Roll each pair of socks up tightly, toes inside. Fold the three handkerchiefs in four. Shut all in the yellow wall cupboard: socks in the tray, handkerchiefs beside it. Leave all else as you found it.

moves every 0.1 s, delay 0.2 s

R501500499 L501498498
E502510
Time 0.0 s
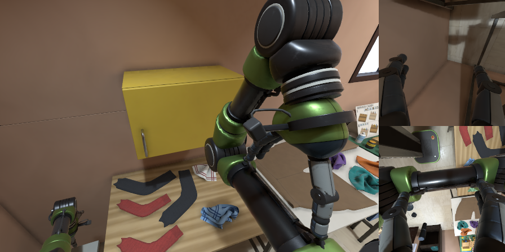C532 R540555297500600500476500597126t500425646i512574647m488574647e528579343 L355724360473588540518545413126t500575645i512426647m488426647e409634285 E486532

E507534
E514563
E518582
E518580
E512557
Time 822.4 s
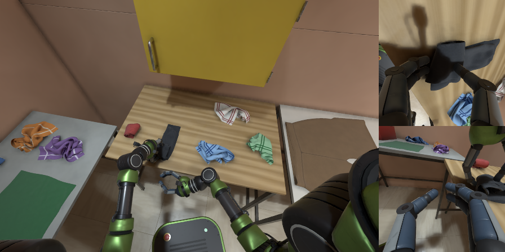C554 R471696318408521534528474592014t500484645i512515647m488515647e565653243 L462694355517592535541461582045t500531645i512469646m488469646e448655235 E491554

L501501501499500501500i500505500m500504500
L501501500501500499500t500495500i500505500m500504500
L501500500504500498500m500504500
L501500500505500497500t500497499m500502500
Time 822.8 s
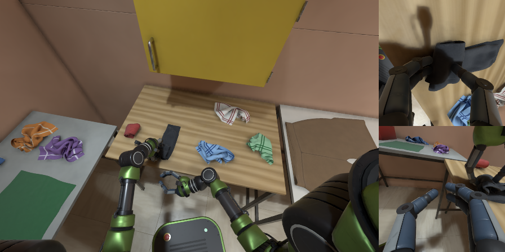C554 R471696318408521534528474592014t500484645i512515647m488515647e565653243 L462694356515594532542465584034t500526646i512475646m488474646e447655237 E491554

L500500500505500497500t500494498i500504499m500505499
L500501500505500498500t500492498i500505499m500505499
L500500501505500498500m500505499
L501500501505500498500t500495499i500504499m500504499
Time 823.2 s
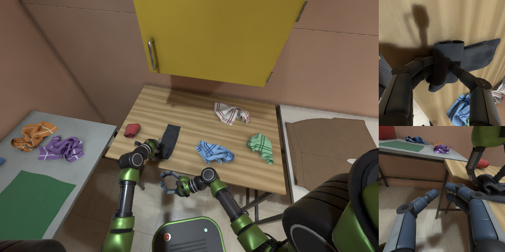C554 R471696318408521534528474592014t500484645i512515647m488515647e565653243 L463694357518592536541460582027t500522645i512479646m488478646e448655236 E491554

L501500501506500497500t500496499i500504499m500504499
L501500500506500497500
L501500500506499497500t500497499i500503500m500503500
L501500500505500498500
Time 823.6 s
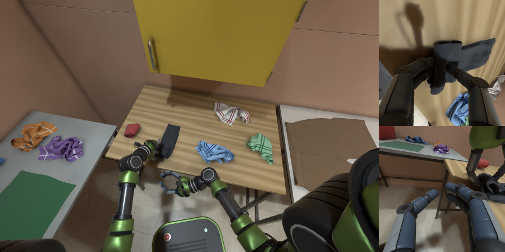C554 R471696318408521534528474592014t500484645i512515647m488515647e565653243 L463694357520589541540454580016t500515644i512483645m488482645e448655234 E491554

Lt500497500i500502500
L500500500502500499500i500502500m500502500
Lt500497500m500503500
Lt500496499i500503500
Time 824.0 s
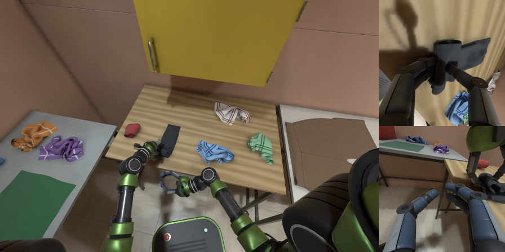C554 R471696318408521534528474592014t500484645i512515647m488515647e565653243 L463695358522586546539449577012t500514643i512485645m488484645e448655232 E491554

Lm500504499
Lt500496499i500504499
Lt500496499
hold
hold
Lt500495498m500503499
L501500499
L502500499
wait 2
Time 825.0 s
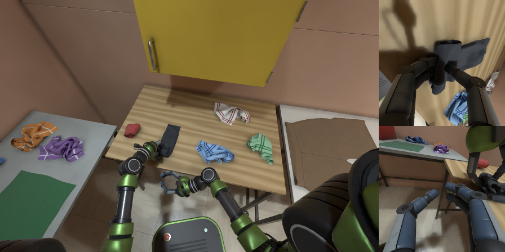C554 R471696318408521534528474592014t500484645i512515647m488515647e565653243 L463695358523585547538448577010t500513644i512487646m488486645e448655232 E491554

hold
hold
L500498500496500502500
L501496501492500504500
L501494501489500505500
